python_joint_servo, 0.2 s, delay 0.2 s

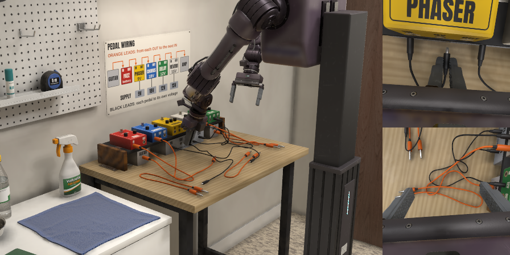R joints 37 56 -46 83 -82 2 2, 442 -271 184, -10 46 -88, 98 21 0, 110. L joints 38 6 -67 57 -34 -53 94, 540 -12 45, 34 0 -94, 1 -100 0, 10. Torso joints 914. Base. Camera -833 1639 741, 61 -74 -28, -77 -64 1
right.servo_j([0.646, 0.973, -0.802, 1.447, -1.428, 0.031, 0.038])
right.gripper.move(0.110)
left.servo_j([0.669, 0.108, -1.166, 0.987, -0.588, -0.931, 1.644])
left.gripper.move(0.010)
torso.move(0.914)
base.move(0.000, 0.000, 0.000)

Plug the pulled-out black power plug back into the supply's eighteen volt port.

right.servo_j([0.646, 0.974, -0.802, 1.449, -1.427, 0.031, 0.039])
left.servo_j([0.674, 0.100, -1.183, 0.959, -0.562, -0.912, 1.628])
left.gripper.move(0.000)
